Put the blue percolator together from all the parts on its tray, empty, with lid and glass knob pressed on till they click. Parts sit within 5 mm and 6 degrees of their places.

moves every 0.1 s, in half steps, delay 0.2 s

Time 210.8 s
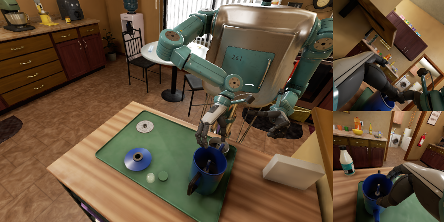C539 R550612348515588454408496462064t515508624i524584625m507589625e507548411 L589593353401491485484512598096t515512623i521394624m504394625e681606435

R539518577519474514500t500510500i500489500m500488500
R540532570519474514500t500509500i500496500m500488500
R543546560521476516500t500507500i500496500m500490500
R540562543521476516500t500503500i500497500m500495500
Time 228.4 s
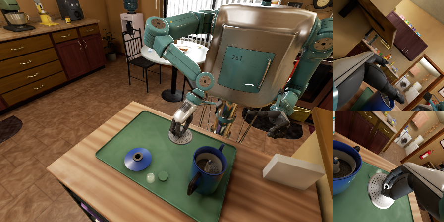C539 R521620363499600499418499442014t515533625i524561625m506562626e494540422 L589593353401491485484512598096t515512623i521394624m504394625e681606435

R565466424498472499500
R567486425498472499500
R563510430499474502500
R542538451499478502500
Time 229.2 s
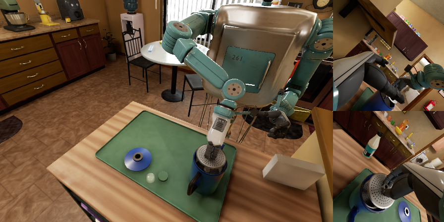C539 R546616335499600499446499416014t515533625i524561625m506562626e513541406 L589593353401491485484512598096t515512623i521394624m504394625e681606435

hold
hold
R502510501501500506500
R503520502501500508500
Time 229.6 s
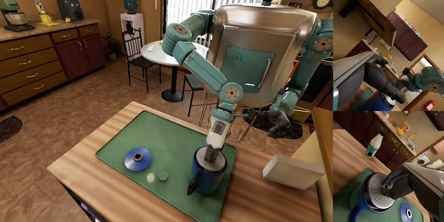C539 R546618335499600499448499415014t515533625i524561625m506562626e513542406 L589593353401491485484512598096t515512623i521394624m504394625e681606435

R504520501
R501514498500500503500
R500510500
R500510500
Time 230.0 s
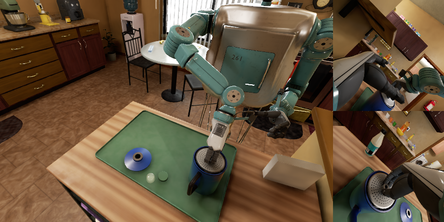C539 R547621335496600499448497415014t515533625i524561625m506562626e515544405 L589593353401491485484512598096t515512623i521394624m504394625e681606435

hold
Ri499495499m500495498
hold
hold
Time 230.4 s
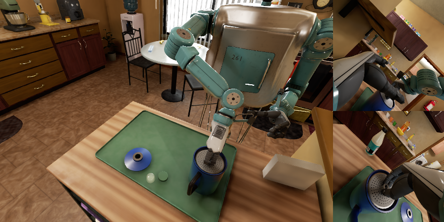C539 R546623335495600499448497415014t515533625i524561625m506562626e516545405 L589593353401491485484512598096t515512623i521394624m504394625e681606435

R500510500
R500520500
R502520501
R500514500
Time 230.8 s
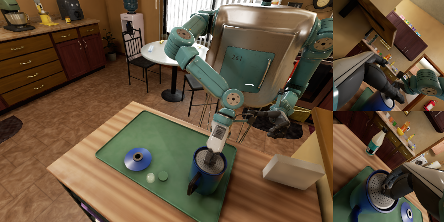C539 R547623335495600499448497415014t515533625i524561626m506561625e516545405 L589593353401491485484512598096t515512623i521394624m504394625e681606435

hold
hold
hold
Rt501506498i500497499m500497498
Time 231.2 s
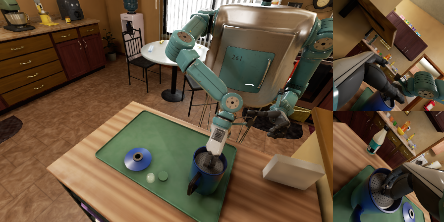C539 R547626335495600499448497415014t514533625i524561626m506561625e517547405 L589593353401491485484512598096t515512623i521394624m504394625e681606435

Rt500502500i500499500m500499500
Rt500499500i500501500m500501500
Rt500499500i500501500m500501500
R499504502t500498500i500502500m500502500
Rt500497500i500503500m500503500
hold
Rt500496500i500502500m500501500
Ri499502500
hold
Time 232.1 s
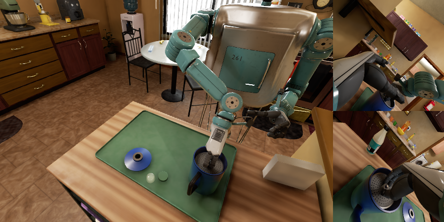C539 R547626335495600499448497415020t514530624i524564626m507565626e517547405 L589593353401491485484512598096t515512623i521394624m504394625e681606435

Rt501497500
Ri500501500
hold
Rt500498501
R500492500t501503499i500498499m500498499
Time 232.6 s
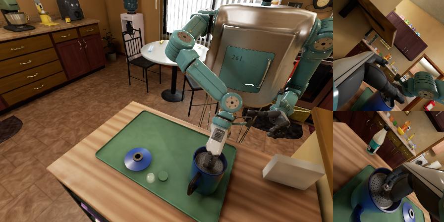C539 R547626335495600499448497415023t515527624i523566626m507565626e517547405 L589593353401491485484512598096t515512623i521394624m504394625e681606435

R500472500t501507499i500496499m500496499
R500452500i500496499
R500442500
R502454501t500496501i501502501m500503501
R500478500
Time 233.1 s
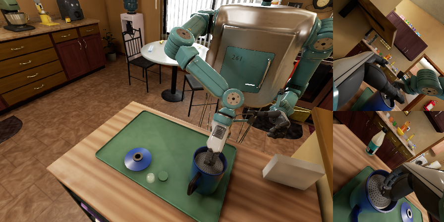C539 R546621335495600499448497415015t516533623i523562625m507562625e515544405 L589593353401491485484512598096t515512623i521394624m504394625e681606435

R500494500
Ri500501500
hold
hold
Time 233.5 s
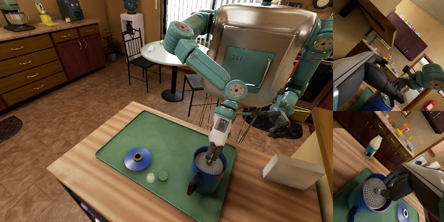C539 R547615335495600499448497415020t515529624i524564626m507564625e514540405 L589593353401491485484512598096t515512623i521394624m504394625e681606435

Rt500496501i500506502m499496497
Rt499484503i498517503m499485485
Rt500470501i496527501m499479468
Rt500467498i493529498m500487461
Rt500476497i494521497m501495467
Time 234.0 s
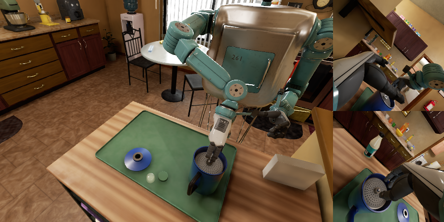C539 R547615335495600499448497415031t515519627i523577628m506553615e514540405 L589593353401491485484512598096t515512623i521394624m504394625e681606435

Rt500486497i495512497m501500483
Ri498506498m500499492
hold
hold
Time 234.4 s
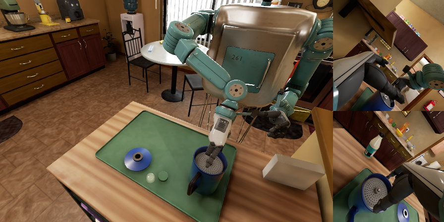C539 R547615335495600499448497415069t515489623i516602625m506544577e514540405 L589593353401491485484512598096t515512623i521394624m504394625e681606435

R482486501496502495500t500502501i499497501
R460476503493506490500t500508501i499491501
R430486507488508486500t500511501i500488501
R406508509486510482500t500513501i500489500
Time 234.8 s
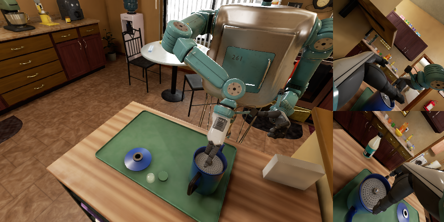C539 R544613335497600498447497415069t515489623i515603625m506543574e513539406 L589593353401491485484512598096t515512623i521394624m504394625e681606435

R394524510484510481500i500489500
R397532510484510481500i500488500
R397534510484512481500t500503498i500489500e448522561
R397536510484512481500t500507499i500495500
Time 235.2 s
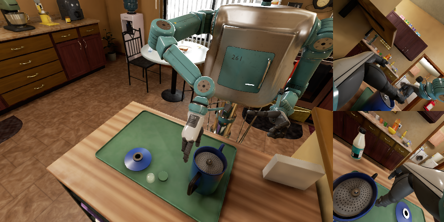C539 R526615336510599487440496420047t515504626i515587625m506543574e499541417 L589593353401492485484512598096t515512623i521394624m504394625e681606435

R400540510484510481500t500510500i500497500
R403546509484510481500t500501500i500497500
R407554510484512481500t500503500i500493499m500500498
R416564509484512481500t500503500i500499500m501500500
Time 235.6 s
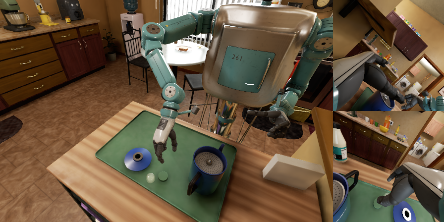C539 R505623338522594476434496425035t515511625i515579625m506543574e489546429 L589593353401491485484512598096t515512623i521394624m504394625e681606435

R430576507484512481500i500502500m500500501
R445584506486510482500t500501500i500502500
R468582503488510483500t500502500i500501500
R486570502490508487500i500501500
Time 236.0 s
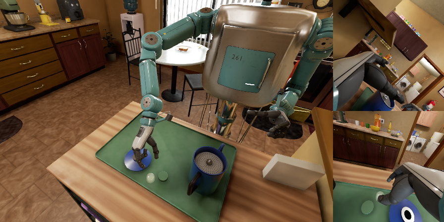C539 R490635339531588465428498431032t515513625i515577625m506543574e488557436 L589593353401492485484512598096t515512623i521394624m504394625e681606435

R496542502493506492500
hold
hold
hold
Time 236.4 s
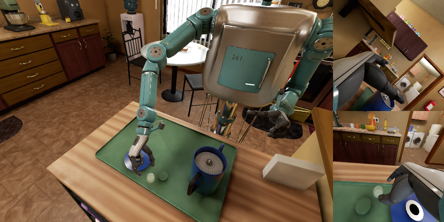C539 R485649340538582457424501435031t515515625i515578625m506543575e494569435 L589593353401492485484512598096t515512623i521394624m504394625e681606435

hold
R506512495e510516497
R511522488e521526489
R515528484e530528480
R513528482e533524477
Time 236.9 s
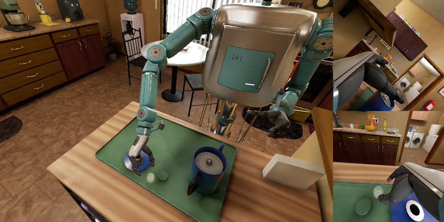C539 R486650339538582456424500435031t515515625i515578625m506543575e495570435 L589593353401491485484512598096t515512623i521394624m504394625e681606435

R512526487e531518476
R508520489e526512479
R505510494e515506486
hold
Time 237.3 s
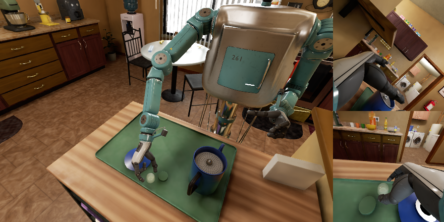C539 R488655336538582457424501435031t515515625i515578625m506543575e501575431 L589593353401492485484512598096t515512623i521394624m504394625e681606435

R500500500
hold
hold
Rt500505500i500495500
hold
